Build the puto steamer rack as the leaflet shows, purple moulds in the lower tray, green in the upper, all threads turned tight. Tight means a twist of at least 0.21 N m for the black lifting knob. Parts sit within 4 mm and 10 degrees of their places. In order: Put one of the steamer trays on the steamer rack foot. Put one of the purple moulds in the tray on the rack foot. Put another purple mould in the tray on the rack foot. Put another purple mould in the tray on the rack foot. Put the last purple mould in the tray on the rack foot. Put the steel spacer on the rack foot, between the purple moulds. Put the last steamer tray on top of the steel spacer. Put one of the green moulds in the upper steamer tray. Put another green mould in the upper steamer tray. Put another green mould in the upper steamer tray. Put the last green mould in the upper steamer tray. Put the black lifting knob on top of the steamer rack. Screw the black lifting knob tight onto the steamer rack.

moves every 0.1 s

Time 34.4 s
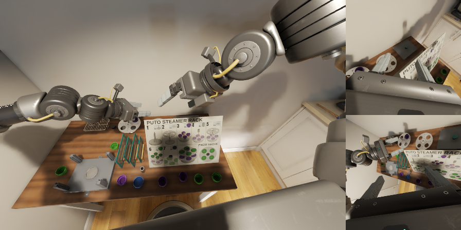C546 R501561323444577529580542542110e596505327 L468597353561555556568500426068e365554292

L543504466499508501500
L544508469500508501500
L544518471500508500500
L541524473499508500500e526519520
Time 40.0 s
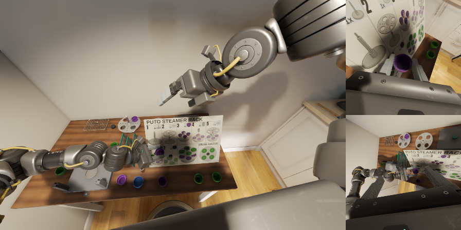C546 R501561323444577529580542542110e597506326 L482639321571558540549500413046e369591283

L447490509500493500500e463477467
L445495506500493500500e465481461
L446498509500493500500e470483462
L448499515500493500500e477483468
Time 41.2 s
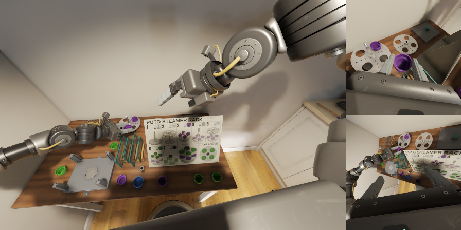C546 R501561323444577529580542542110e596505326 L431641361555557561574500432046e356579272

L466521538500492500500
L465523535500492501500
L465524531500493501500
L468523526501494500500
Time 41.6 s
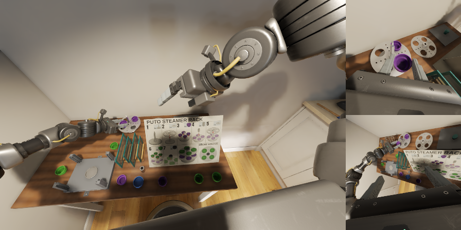C546 R501561323444577529580542542110e597505326 L416650376548558566580500441046e361584277

L477521517501495500500
L487519509500497501500
L495513504500498501500
L499507501
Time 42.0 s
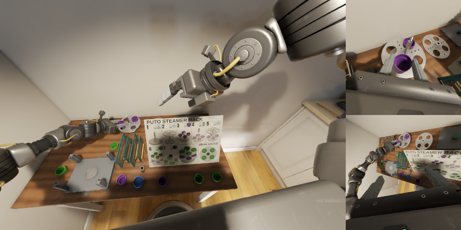C546 R501561323444577529580542542110e597505326 L410658382545558568583501444046e365588280

hold
hold
L500500499
hold
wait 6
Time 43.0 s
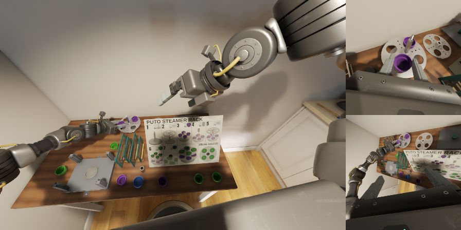C546 R501561323444577529580542542110e597506326 L410659381545558569583501445046e365588280

L500506500
L499513500
L500516499
L499515500
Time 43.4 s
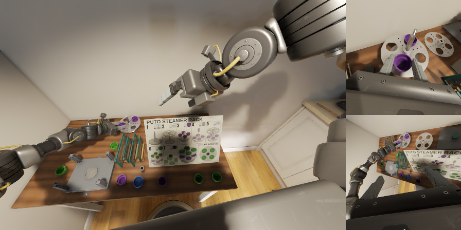C546 R501561323444577529580542542110e597506326 L409663381545558568583501445046e366591280

L500511500
L500505500500500500508
L500502499
hold
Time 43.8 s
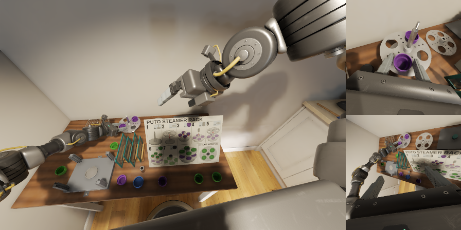C546 R501561323444577529580542542110e597506326 L409666381545558568583501445054e368593281

L500500500
hold
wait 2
L500492500
L500483499
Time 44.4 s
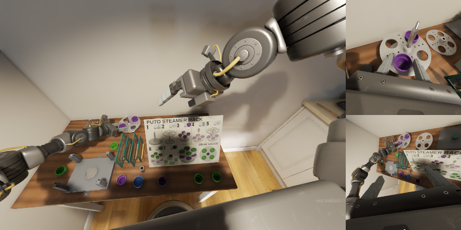C546 R501561323444577529580542542110e597506326 L409665381545558568583501445054e367592280

L501473497499502501500e488478500
L503468493497505502500e486471500
L505466482494509504500
L510469469492511505514
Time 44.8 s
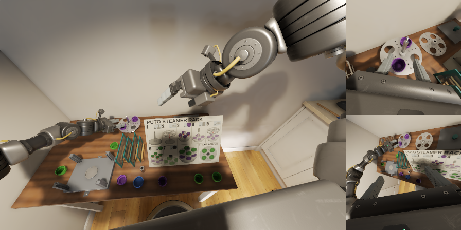C546 R501561323444577529580542542110e597506326 L411653378547562563579501439054e361581280

L512472459492513506500
L514476451492514507500
L514480447492515508500
L515484445492515508500
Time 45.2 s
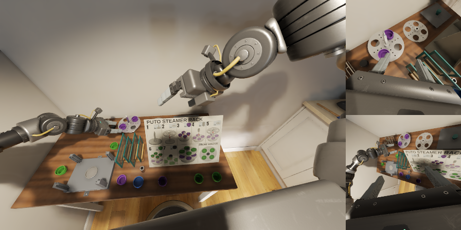C546 R501561323444577529580542543110e597506326 L416642358551573546566501425068e354569274

L515491444492515509500
L514496443492515509500
L514499443493515510500
L514502443494515510500e498487499
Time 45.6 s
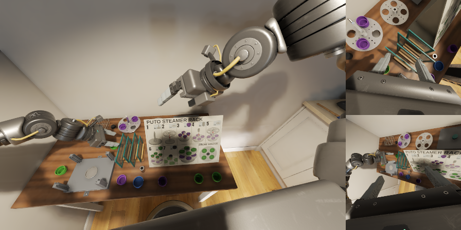C546 R501561323444577529580542542110e597506326 L422639334547584527549501413068e351562270

L514504443494515510500
L514505444495514510500
L513506445495514510500
L512509448496513510500
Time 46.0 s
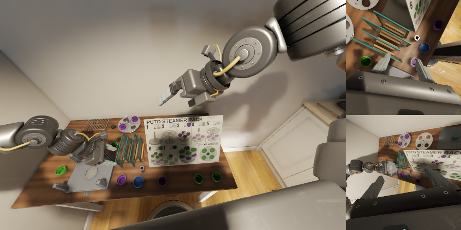C546 R501561323444577529580542542110e597505326 L428641310538592512530500405068e351559271

L510514457497512509500
L508522466497511508500
L504532480498508506500e512518515
L501540491499506504500e511523510
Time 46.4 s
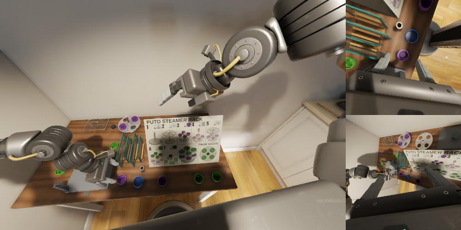C546 R501561323444577529580542542110e596505326 L431650296528596504515500401068e355564278

L500537497499504502500
L499529498
L499517499
L500508500
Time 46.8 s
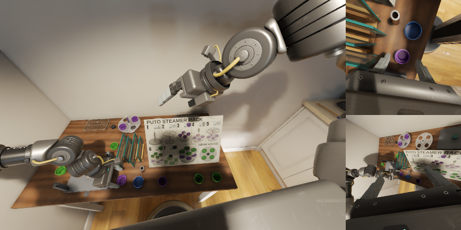C546 R501561323444577529580542542110e597506326 L431663295527596502511499401068e358573278

hold
hold
L500500500
hold
hold
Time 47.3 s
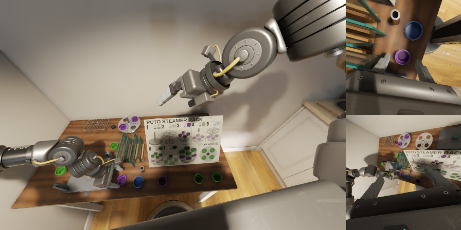C546 R501561323444577529580542542110e597506326 L431664295527596502511499401068e358573278

L502507500501500501500
L503514500
L503519500
L502520500
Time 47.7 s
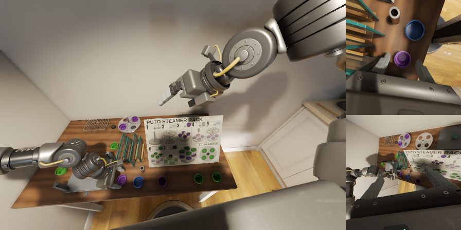C546 R501561323444577529580542542110e596506326 L432669295526597503511500401068e359577278

L501515500501500501500
L501507500
hold
hold
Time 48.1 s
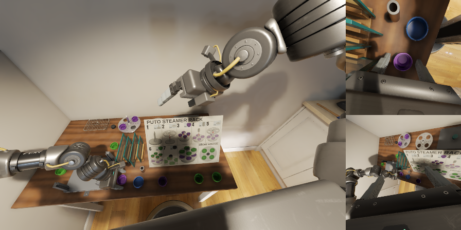C546 R501561323444577529580542542110e597506326 L432673295525597504511501401068e360580279

L500500500500499500477
hold
hold
hold
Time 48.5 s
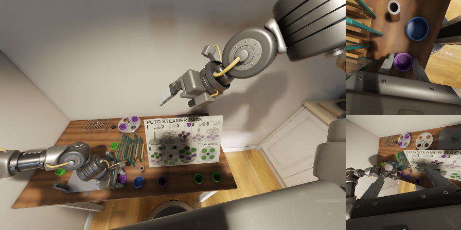C546 R501561323444577529580542542110e597506326 L432673295525597504512501401047e360580278

L500498499
L500492499
L500483500
L501472501500499500500
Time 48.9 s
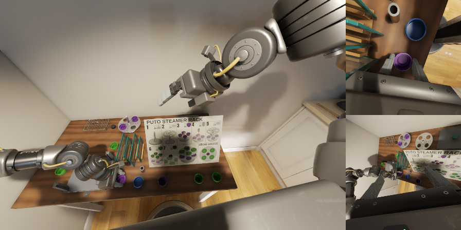C546 R501561323444577529580542542110e597506326 L432670295525597504512501401046e359578279

L501464501500497500500e497474507
L500459503500492500500
L499459507499488500500
L497460520500487500500
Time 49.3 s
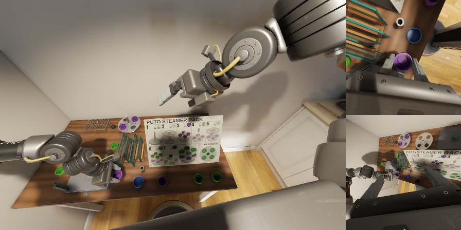C546 R501561323444577529580542542110e597506326 L432653297525597507523501403046e358566281

L495464533500487500500
L493469543500488500500
L493472548500489500500e506475510
L494474547500488500500e508476511
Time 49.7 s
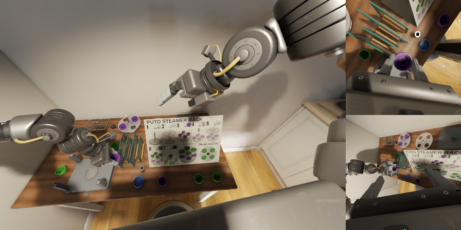C546 R501561323444577529580542542110e597505326 L429639314523597511540501408046e359554284

L496476541500487500500
L500478533500485500500
L503482527500483500500
L504489527501481500500
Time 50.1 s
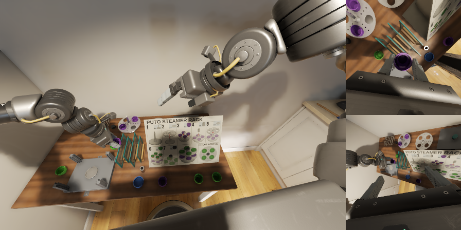C546 R501561323444577529580542542110e597506326 L429630329521597515560500420046e363548289

L503496531501481501500
L502503537500481501500
L500508542500481500500
L499514546501481500500
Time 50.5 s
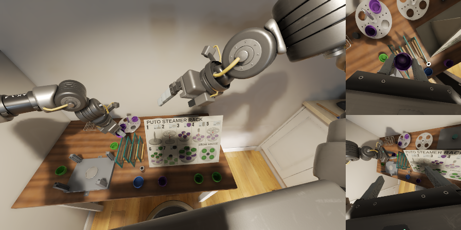C546 R501561323444577529580542542110e596506326 L429630344515597520580500440046e371548297

L497519548501481500500
L497525548501480501500
L497530547501480501500e532516522
L497533544501482500500e533520521
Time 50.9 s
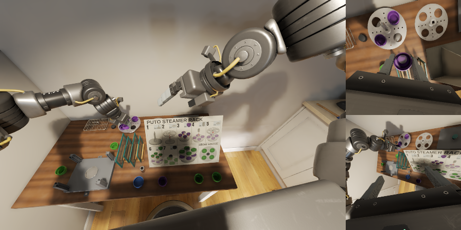C546 R501561323444577529580542542110e597506326 L428641365508597524594501466046e383555306

L497534539501483500500
L497534531501484501500
L497529524501487501500
L498526515501491500500
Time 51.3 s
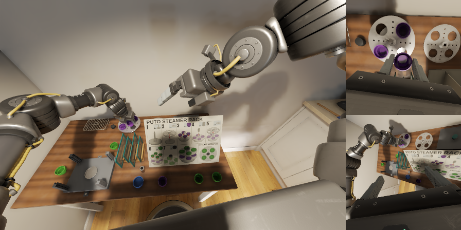C547 R501560323444577529580542542110e597505326 L427654379502597525599501489046e396564313

L498521507501494500500
L499514503
L500507501
hold
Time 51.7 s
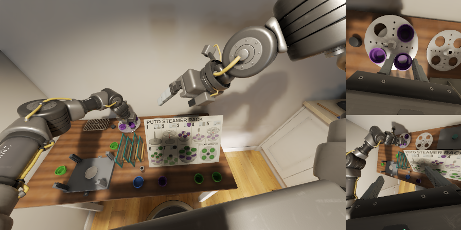C546 R501560323444577529580542542110e597505326 L427660381500597526600501494046e400568314

L500501499
hold
hold
hold
L499506500
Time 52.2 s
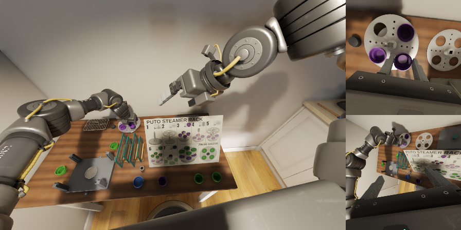C546 R501560323444577529580542542110e597505326 L427660381500597526600501494046e400569314

L499511500
L500514500
L499513501
L500510500
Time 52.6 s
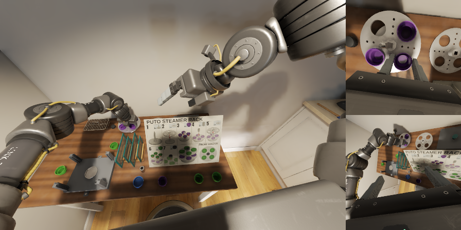C546 R501560323444577529580542542110e597505326 L426666381500597526600501494046e402572313

L500505500500499500508
hold
hold
hold
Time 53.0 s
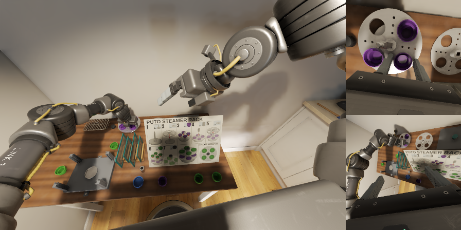C546 R501560323444577529580542542110e597505326 L426667381500597526600501495054e402573313

L500500500
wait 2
L500493500
L500484499500501500500
L501475499501503500500
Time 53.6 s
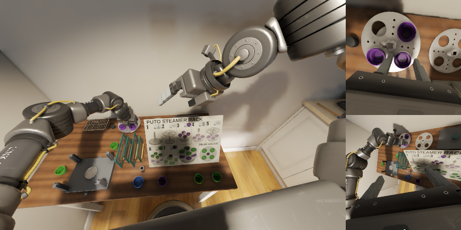C547 R501561323444577529580542542110e597505326 L427663381500596526600501494054e401571313

L502470498502505500500
L505463494503508500500
L509459488504511499514
L512455483505514499500
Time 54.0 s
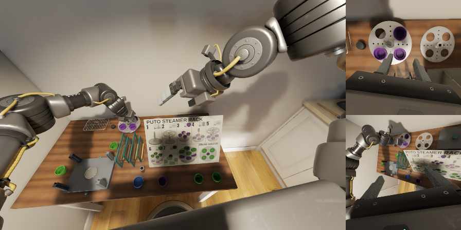C547 R501561323444577529580542542110e597505326 L429646378505595531598502480061e392562311

L514453480505516498500
L517452477505516498500
L518454474504516498500e478473486
L521457472504517497500e479474485
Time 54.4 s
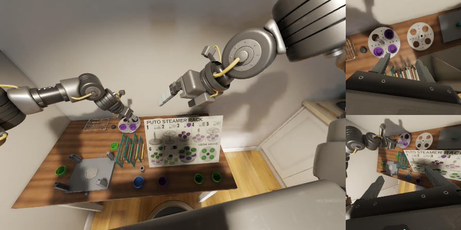C546 R501561323444577529580542543110e597506326 L437627368515592536591502458068e381551305

L523460469505517497500e481477485
L525465465504517496500
L527469462504517496500
L531477460504517496500
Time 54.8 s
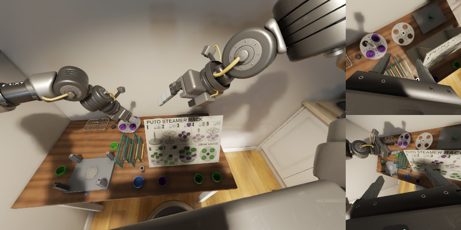C546 R501561323444577529580542543110e597506326 L448612352529588538577502437068e374542299

L533485459504517495500
L535495461503518494500
L535505463503519495500
L534515466503518494500
